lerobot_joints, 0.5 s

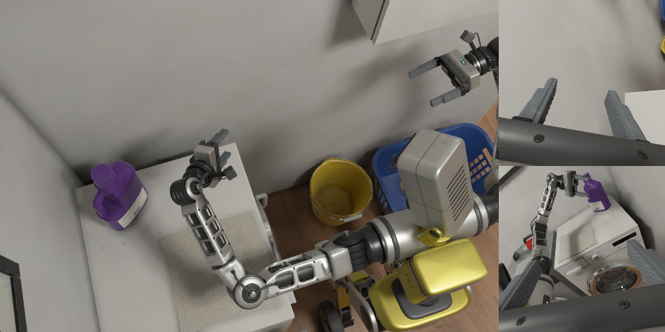R joints 87 38 -28 99 -53 78 6, 357 -73 390, -4 96 -28, 95 -5 -32, 110. L joints 40 101 -9 81 -37 79 -121, 402 458 304, 65 -62 -44, -49 11 -87, 62. Torso joints 289. Camera -172 550 1475, 39 -11 -92, -30 -95 -2
{"right_j1.pos": 87.3, "right_j2.pos": 37.9, "right_j3.pos": -28.4, "right_j4.pos": 99.3, "right_j5.pos": -53.0, "right_j6.pos": 78.2, "right_j7.pos": 6.4, "right_grip.pos": 100, "left_j1.pos": 39.6, "left_j2.pos": 100.6, "left_j3.pos": -9.2, "left_j4.pos": 81.2, "left_j5.pos": -36.7, "left_j6.pos": 78.7, "left_j7.pos": -121.0, "left_grip.pos": 56, "t1.pos": 289.3}

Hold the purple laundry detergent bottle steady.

{"right_j1.pos": 90.9, "right_j2.pos": 38.4, "right_j3.pos": -31.7, "right_j4.pos": 99.7, "right_j5.pos": -54.7, "right_j6.pos": 78.5, "right_j7.pos": 14.0, "right_grip.pos": 100, "left_j1.pos": 58.6, "left_j2.pos": 108.1, "left_j3.pos": -42.6, "left_j4.pos": 82.2, "left_j5.pos": -21.0, "left_j6.pos": 63.2, "left_j7.pos": -123.3, "left_grip.pos": 49, "t1.pos": 289.5}
